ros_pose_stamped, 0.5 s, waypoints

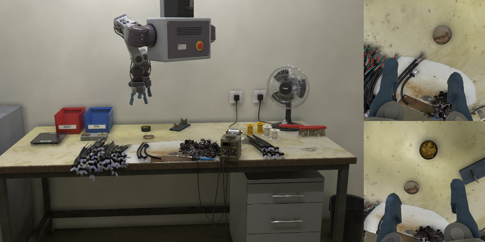R 416 -50 228, -1 0 -100, 18 -98 0, 72. L 287 76 220, 0 1 -100, -32 -95 0, 72. Base. Camera -1667 1295 653, 77 -60 -23, -62 -79 -1
right_pose: {position: {x: 0.4158, y: -0.0496, z: 0.2276}, orientation: {x: 0.996, y: 0.092, z: -0.003, w: 0.000}}
right_gripper: {position: 0.0720}
left_pose: {position: {x: 0.2868, y: 0.0764, z: 0.2201}, orientation: {x: -0.987, y: 0.161, z: 0.002, w: 0.002}}
left_gripper: {position: 0.0720}
base: {forward: 0.0000, left: 0.0000, turn_left: 0.000}

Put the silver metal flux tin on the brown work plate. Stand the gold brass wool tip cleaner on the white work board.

right_pose: {position: {x: 0.4382, y: -0.0634, z: 0.2277}, orientation: {x: 0.995, y: 0.104, z: 0.003, w: 0.000}}
left_pose: {position: {x: 0.2858, y: 0.0167, z: 0.2192}, orientation: {x: -0.982, y: 0.187, z: 0.000, w: -0.001}}
base: {forward: -0.0001, left: -0.0001, turn_left: 0.000}
